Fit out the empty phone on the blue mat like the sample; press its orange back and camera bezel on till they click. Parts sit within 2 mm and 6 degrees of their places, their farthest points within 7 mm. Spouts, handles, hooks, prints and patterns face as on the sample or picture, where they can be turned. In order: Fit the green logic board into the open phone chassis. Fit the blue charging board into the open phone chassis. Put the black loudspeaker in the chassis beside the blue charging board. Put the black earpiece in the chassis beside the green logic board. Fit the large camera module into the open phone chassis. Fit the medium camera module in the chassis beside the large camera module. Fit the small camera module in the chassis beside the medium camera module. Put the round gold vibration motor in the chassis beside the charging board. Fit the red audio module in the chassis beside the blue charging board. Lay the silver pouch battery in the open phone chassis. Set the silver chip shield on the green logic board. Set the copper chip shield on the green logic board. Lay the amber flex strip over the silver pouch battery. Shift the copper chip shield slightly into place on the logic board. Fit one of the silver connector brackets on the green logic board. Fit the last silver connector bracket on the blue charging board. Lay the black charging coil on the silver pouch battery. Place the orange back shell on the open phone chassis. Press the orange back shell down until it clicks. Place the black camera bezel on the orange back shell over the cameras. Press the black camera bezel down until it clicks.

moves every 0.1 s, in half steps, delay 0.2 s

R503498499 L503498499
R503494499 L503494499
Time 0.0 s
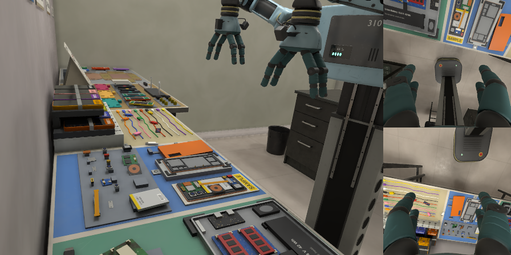C519 R529518491500600500559500419112t519434631i519566631m481566631r481434631e556460562 L560525408500600500441500581112t519566631i519434631m481434631r481566631e623488368

R503482499e499482497 L503482499e500484500
R504464500e501466498 L503464499e500466500
R504444500e501450498 L504446500e499452502
R504440500e501446498 L504440500e499446502
R504442500e499446497 L504442500e499448502
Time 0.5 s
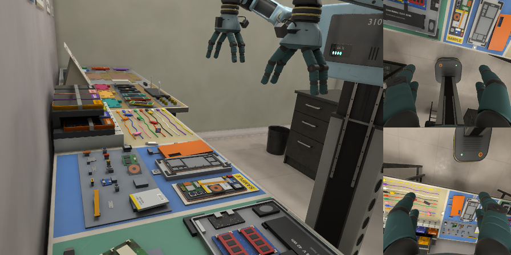C519 R529515491500600500559500419112t519434631i519566631m481566631r481434631e557456562 L560522408500600500441500581112t519566631i519434631m481434631r481566631e623483368

R503448499e498448499 L503448499e499450502
R502450501e498448499 L503450499e500450500
R502448501e498446499 L503450499e500450500
R504446500e498444499 L503448499e500448500
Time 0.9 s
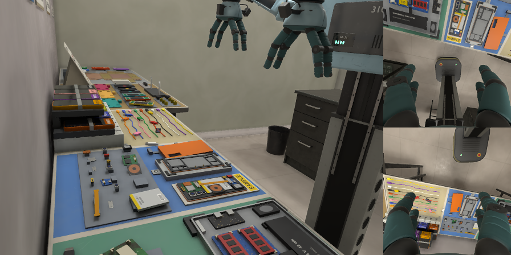C519 R529506491500600500559500419112t519434631i519566631m481566631r481434631e557449562 L560513408500600500441500581112t519566631i519434631m481434631r481566631e623477368

R504452500e497446498 L503454499e500450500
R504468500e497458498 L504468500e500462500
hold
L503494499
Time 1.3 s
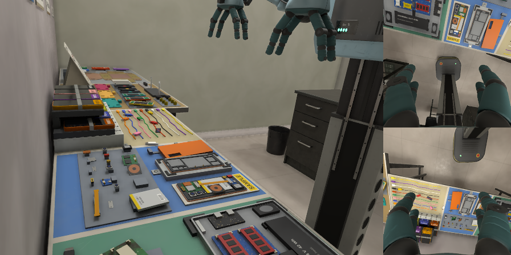C519 R529498491500600500559500419112t519434631i519566631m481566631r481434631e557441562 L560505408500600500441500581112t519566631i519434631m481434631r481566631e623468368

hold
hold
hold
hold
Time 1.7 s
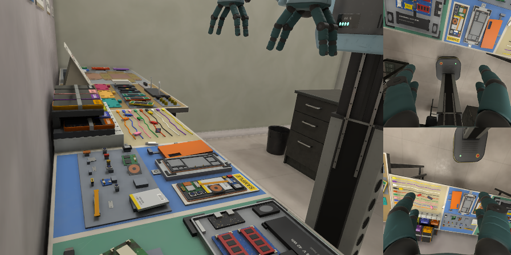C519 R529496491500600500559500419112t519434631i519566631m481566631r481434631e556438562 L560503408500600500441500581112t519566631i519434631m481434631r481566631e623465368

B502500501
B508502502
B516503504
B525505506
B533506508
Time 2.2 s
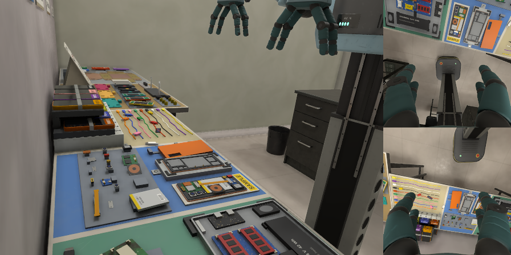C519 R528496490500600500559500419112t519434631i519566631m481566631r481434631e554438559 L559503407500600500441500581112t519566631i519434631m481434631r481566631e621465366

L498502495 B540508509
B546509511
B551511512
B554512513
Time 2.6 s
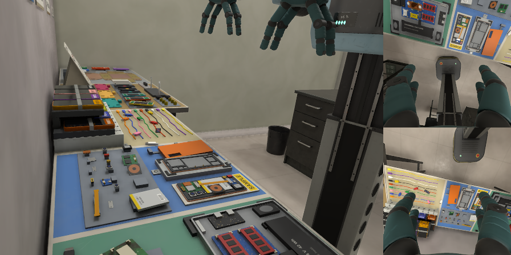C519 R518496476500600500561500421112t519434631i519566631m481566631r481434631e541437545 L551503394500600500439500579112t519566631i519434631m481434631r481566631e614466354

B557512513
B559512514
B560512515
B558512515
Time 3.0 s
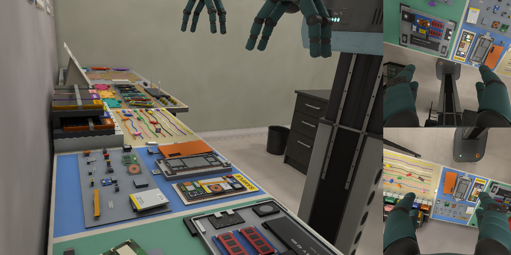C519 R503496454500600500564500423112t519434631i519566631m481566631r481434631e523438524 L539503373500600500436500577112t519566631i519434631m481434631r481566631e603466335

B556511514
B553511512
B549510511
B543509510
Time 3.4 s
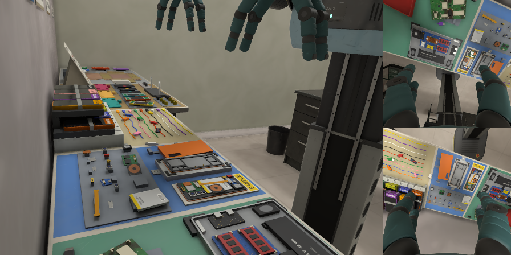C519 R487496430500600500567500426112t519434631i519566631m481566631r481434631e505438502 L526503351500600500433500574112t519566631i519434631m481434631r481566631e593465316

B536507509
B529506507
B521504505
B513502503
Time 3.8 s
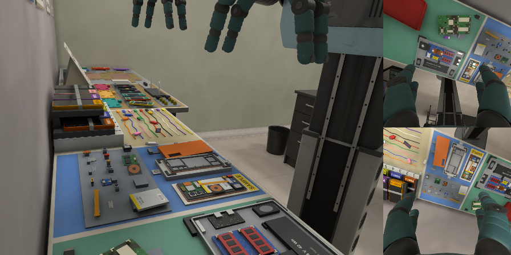C519 R477496412500600500569500428112t519434631i519566631m481566631r481434631e494438486 L518503334500600500431500572112t519566631i519434631m481434631r481566631e586465303

hold
hold
hold
hold
